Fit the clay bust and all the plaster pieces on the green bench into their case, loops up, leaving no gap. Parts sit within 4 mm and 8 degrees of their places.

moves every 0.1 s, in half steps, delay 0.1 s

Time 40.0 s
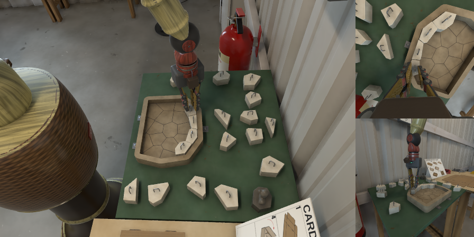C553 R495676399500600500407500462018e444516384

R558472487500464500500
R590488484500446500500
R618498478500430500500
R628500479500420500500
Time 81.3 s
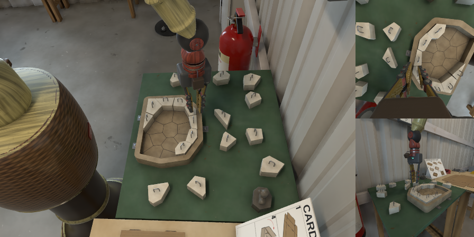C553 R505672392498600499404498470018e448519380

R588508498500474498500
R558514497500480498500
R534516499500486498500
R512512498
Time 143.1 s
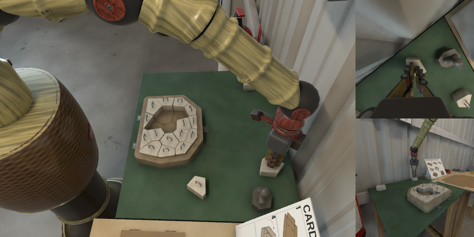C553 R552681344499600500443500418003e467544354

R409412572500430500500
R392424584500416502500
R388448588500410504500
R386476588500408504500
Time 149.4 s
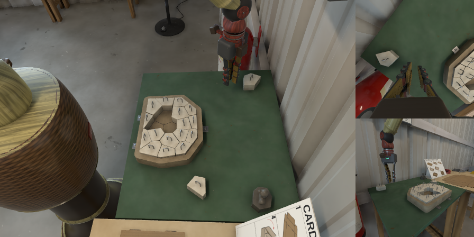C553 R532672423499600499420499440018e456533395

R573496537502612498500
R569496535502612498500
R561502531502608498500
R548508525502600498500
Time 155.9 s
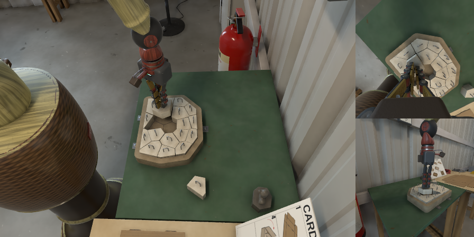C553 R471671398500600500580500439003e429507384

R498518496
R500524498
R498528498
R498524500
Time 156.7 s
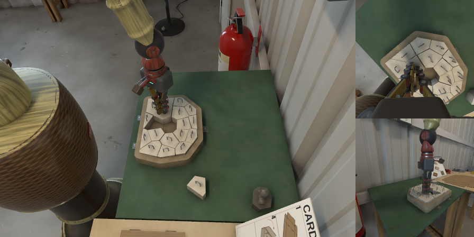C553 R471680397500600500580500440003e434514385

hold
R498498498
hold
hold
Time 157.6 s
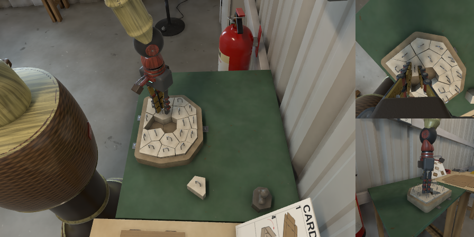C553 R471676397501600500580499440018e432510384

R517472448500472502500
R530484421500454500500
R538496395500440500500
R542498383500434500500
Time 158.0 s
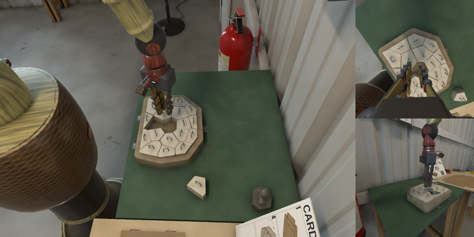C553 R475672386500600500592500461018e433508375

R544498377498430500500
R545498375498428500500
R543498375498426498500
R544496377498428498500
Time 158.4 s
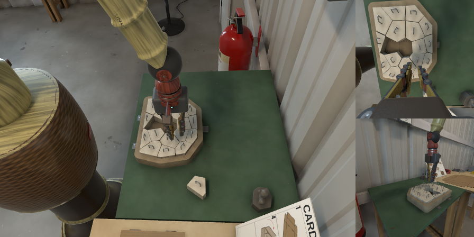C553 R485672362499600501600500509018e437511360

R542498381496428498500
R540498389496428498500
R534504407498432500500
R527510427498438500500
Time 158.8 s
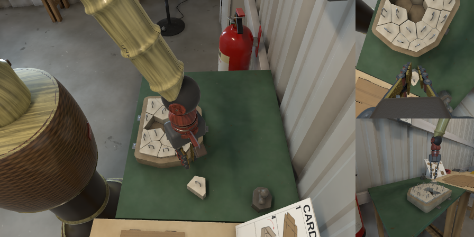C553 R493672341500600501586499551018e440513350

R517516452498454500500
R509516474498470498500
R500512490498486498500
R498504498
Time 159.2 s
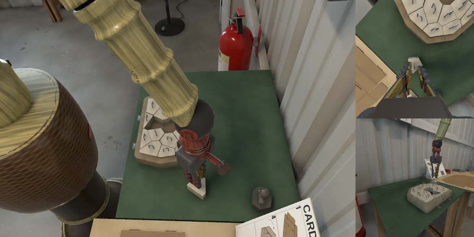C553 R498675329499600501565499576018e443518343

hold
R498498502
hold
hold
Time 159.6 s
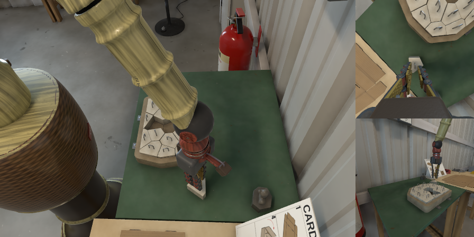C553 R498676329500600501563499578018e444519343

hold
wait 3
R496496504
R496496506
hold
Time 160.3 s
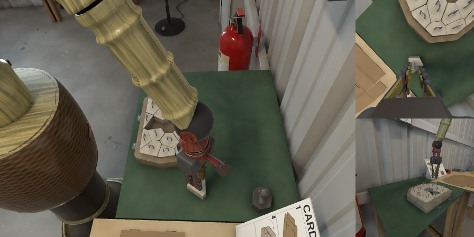C553 R498676329500600501563499578018e444519343

hold
hold
R498510500
R496524502500498500482
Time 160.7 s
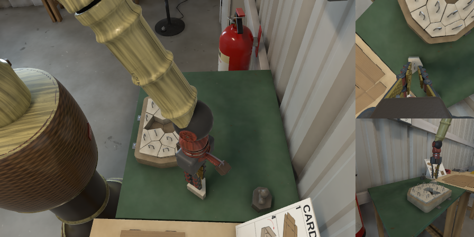C553 R498677330500600501563499578018e444519343

R496530502
R498522502
R498510502
R496502502
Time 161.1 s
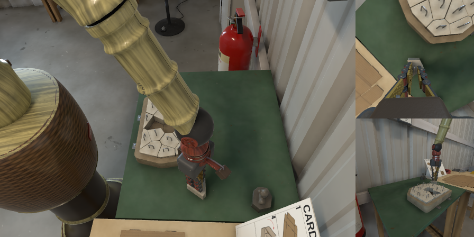C553 R498683330500600501562500578006e446523343

hold
hold
hold
hold
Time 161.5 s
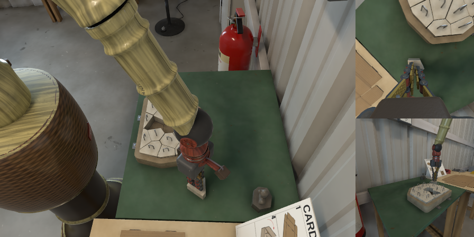C553 R498683330500600501562499578003e446523343

hold
R496476504498502500500
R492452512498508500500
R477424540500524500500
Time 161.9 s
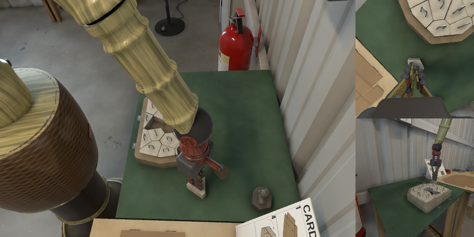C553 R497679330500600500564500577003e444520344

R455416569500542500500
R438426597500560500500
R428450615502572502500
R424476622502578502500
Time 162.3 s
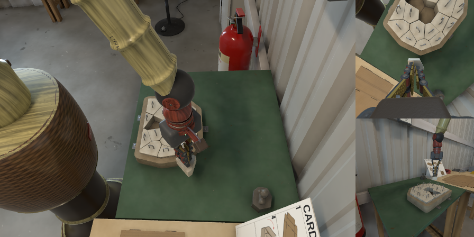C553 R488666344501600499585500553003e435509352

R425490625502580502500
R424498622502580502500
R426498619504580502500
R432498605504578500500
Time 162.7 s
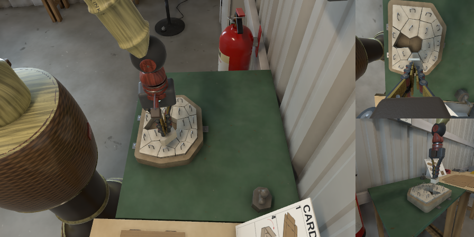C553 R471664372500600499600500494003e425501369

R442500587504574500500
R459508561504560502500
R475518538502542502500
R490528516502522502500
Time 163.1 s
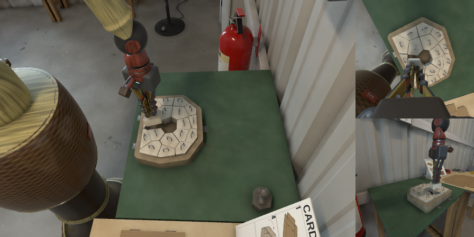C553 R462666386500600499589500454003e422501377

R496530504
R498520498502502500500
R496510498
hold
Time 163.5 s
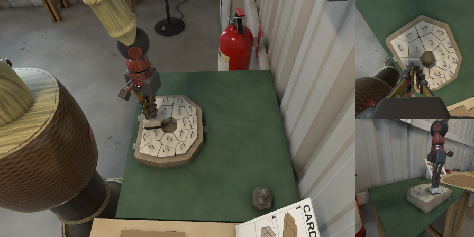C553 R462671386499600500587501450003e426504378

R498498498
hold
hold
hold
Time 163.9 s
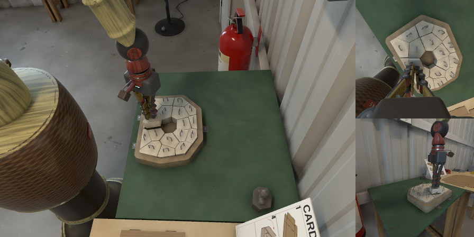C553 R462671386499600500587500450003e426505378

hold
hold
R498496494
hold
hold
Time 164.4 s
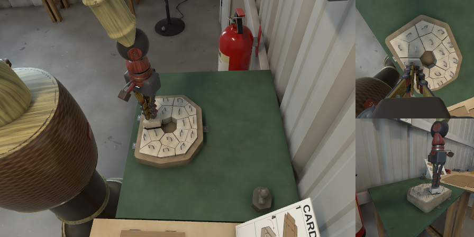C553 R462671386499600500587500450003e426505377

hold
R500502498
R500508498
R500518498
R500524498
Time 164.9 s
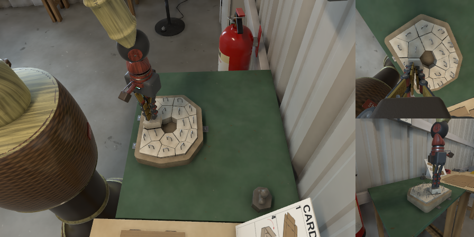C553 R462672386499600500587501450003e427505377

R498528498
R496526496
R496518496
R498512498500500498512
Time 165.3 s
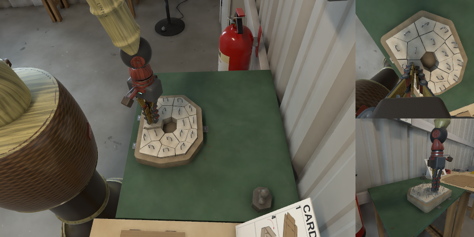C553 R463678386499600500587501450003e431510378

R500504498
hold
hold
hold
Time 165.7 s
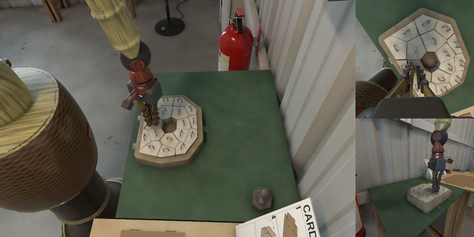C553 R463680386500600500587500450010e432511379

hold
hold
hold
R498480498500500500518
R500460498500498500500
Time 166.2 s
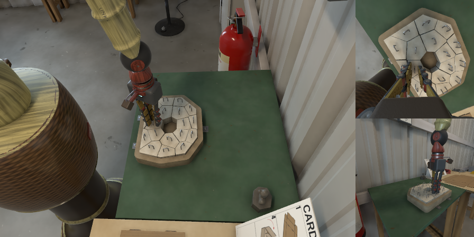C553 R463680386500600500587500450018e432511379

R512438488500492500500
R525432474500486500500
R553444451500472500500
R573466433500460502500
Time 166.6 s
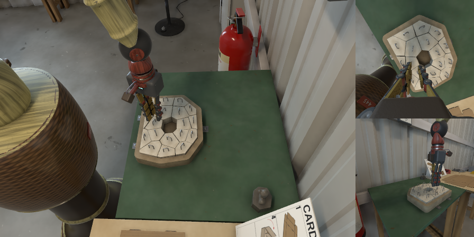C553 R468667381501600500591499460024e426503374

R592486418500452502500
R598496412500448500500
R600498410498446500500
R596498410498446498500
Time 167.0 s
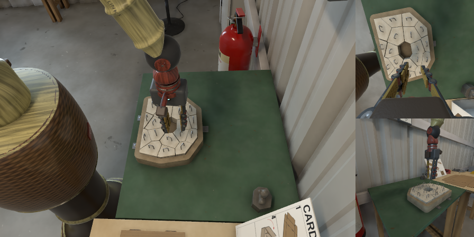C553 R485666367499600501599501489036e432505367

R598496412498446498500
R596498412498446498500
R598498412498446498500
R598498410498446498500
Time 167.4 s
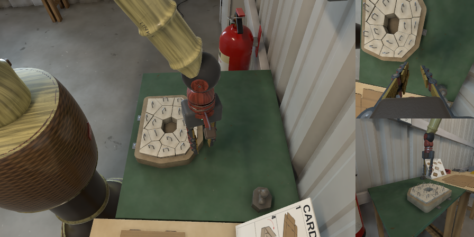C553 R505665350499600501596501526036e441512357

R598498412498446498500
R598498414498446498500
R594498416498446498500
R588498422500448498500
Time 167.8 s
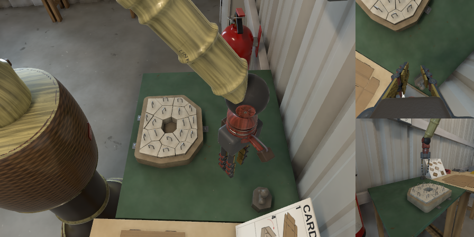C553 R528666330499600500577501564036e453524345

R575502433500450498500
R559508447498454498500
R537514467498464498500
R518516482498478498500
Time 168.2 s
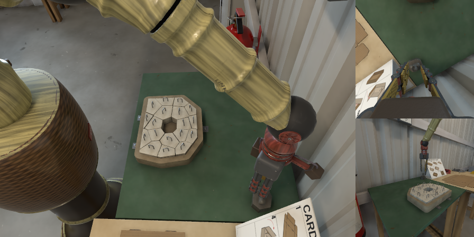C553 R541668319499600501553500585036e460535340

R506510494498490496500
R502504500
R498498502500500498500
hold
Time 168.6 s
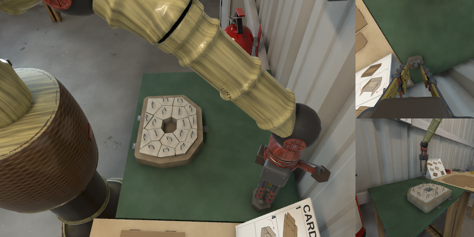C553 R542670318500600500549500587036e461536339

R498498500500500500500
R498498502
hold
hold
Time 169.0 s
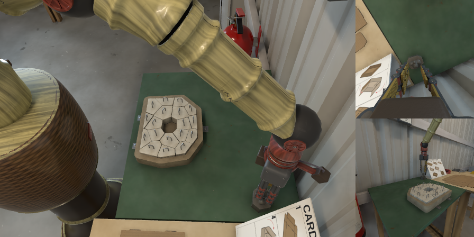C553 R543670318500600500549500587036e461537339

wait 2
R496496502
R496496504
hold
R496494504
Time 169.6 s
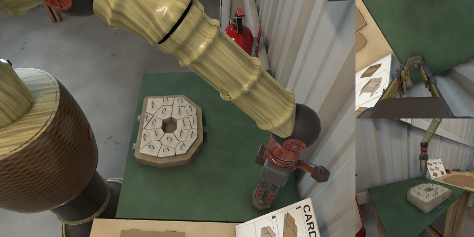C553 R542670318500600500549500587036e461537339

hold
hold
hold
R496514502
R496530502500500500464
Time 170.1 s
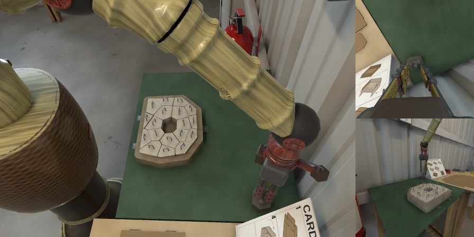C553 R542670318500600500549500587036e461537339

R496538504
R498526502
R496512502
hold
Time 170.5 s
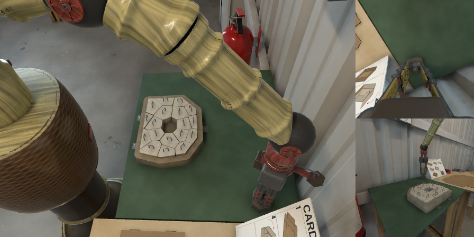C553 R542677318500600500549500587034e463541339

hold
R498494502
hold
hold
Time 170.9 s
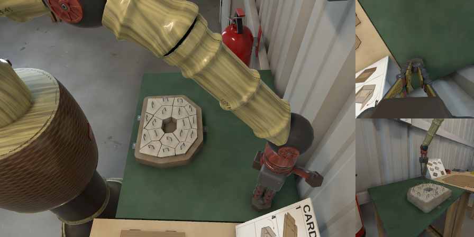C553 R542677318500600500549500587018e463541339

hold
hold
R484478514500516500500
R467456531500534500500
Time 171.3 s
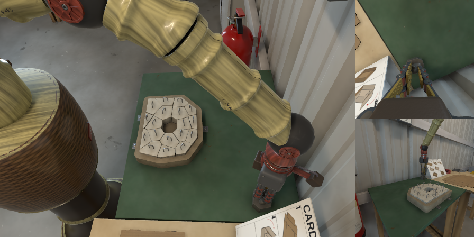C553 R541676319499600501552500585018e462540339

R445428555500562498500
R424414575500584500500
R410422588500602502500
R406442594500608502500
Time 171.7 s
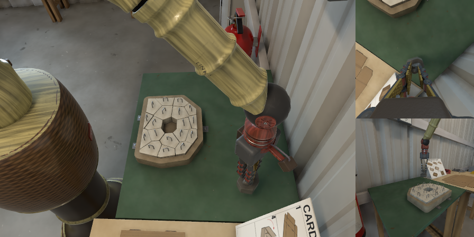C553 R528662332501600500589499546018e451521347

R406470596502612502500
R408486594502612502500
R406496594504612502500
R406498596502612502500
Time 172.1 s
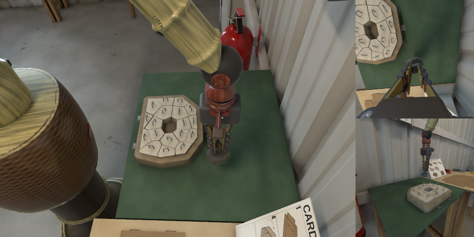C553 R509658351501600499596499470018e440509357

R404496596502612502500
R404496596502612502500
R408496590502610502500
R414496584502608502500
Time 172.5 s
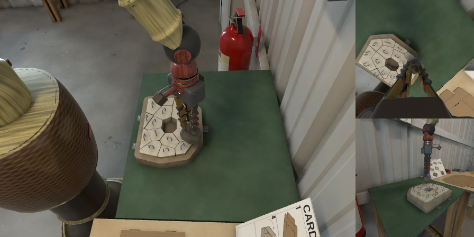C553 R492658367501600499555499417018e433504365

R427498573502604500500
R439500561502598500500
R457510541504576502500
R474518523504552502500
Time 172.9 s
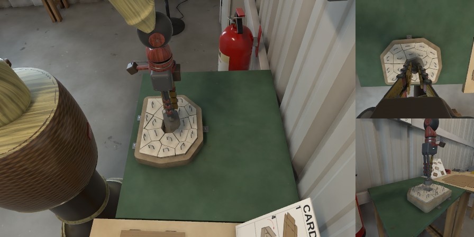C553 R477659382500600499483499401018e425500374

R490526510502526500500
R496526502500510500500
R498518498
R498508498
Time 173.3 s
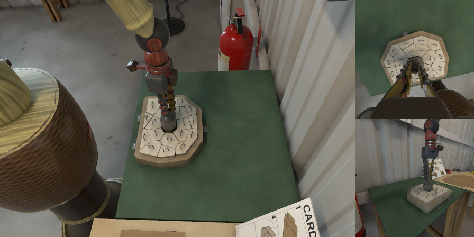C553 R476665384499600500471499404018e428503375

R498500498
hold
hold
hold
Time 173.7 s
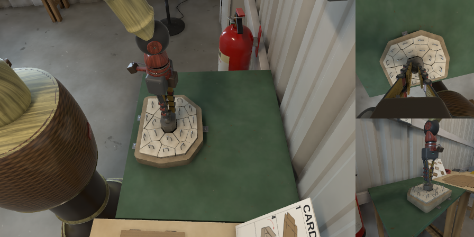C553 R476665384500600500471500404018e428504375

hold
hold
hold
R500496496
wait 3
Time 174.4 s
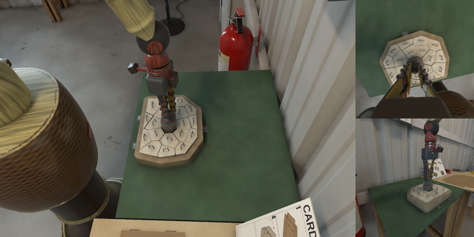C553 R476665383499600500471500404018e428504375

R498502498500502500500
R498508498
R498518496500502500500
R498524498
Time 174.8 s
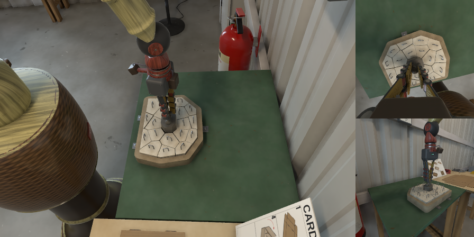C553 R476668383499600500470499405018e430505375

R498526498
R498522498
R496518498
R496514498502500498518
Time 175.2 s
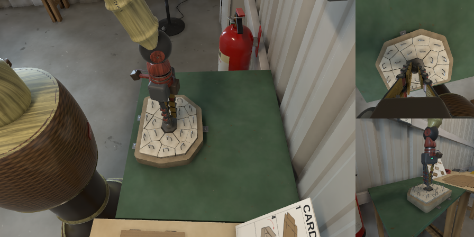C553 R476673383499600500470499405018e433509376

hold
R498498498500500500500
hold
hold
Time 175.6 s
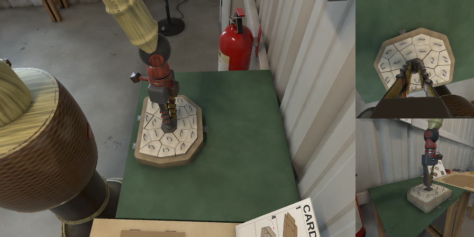C553 R476674383499600500470500405027e434510376

hold
hold
hold
R498498498
hold
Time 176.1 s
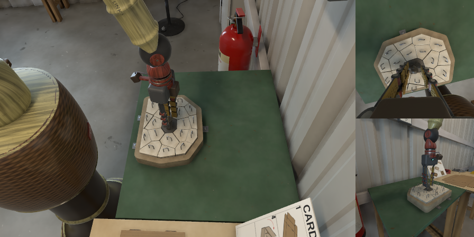C553 R476674383499600500470500405036e434510376

hold
hold
R498480498
R496458498
R492432498
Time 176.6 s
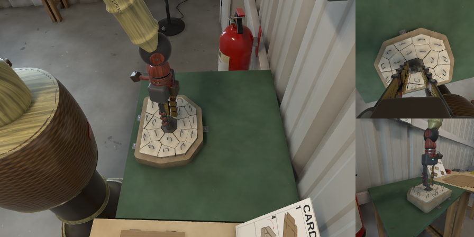C553 R476671383500600500470500405036e432507375

R482418496500500500534
R474406493
R466406493
R462412493
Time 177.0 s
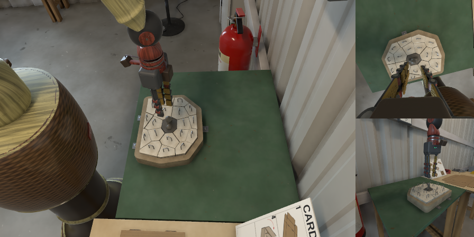C553 R471654382500600500470500405038e417495373

R466422493
R476444494
R488468496
R494488498
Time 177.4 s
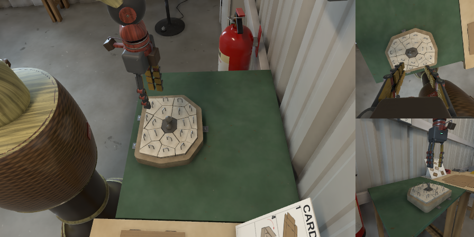C553 R466642382500600500470500405070e406488371

hold
hold
hold
hold
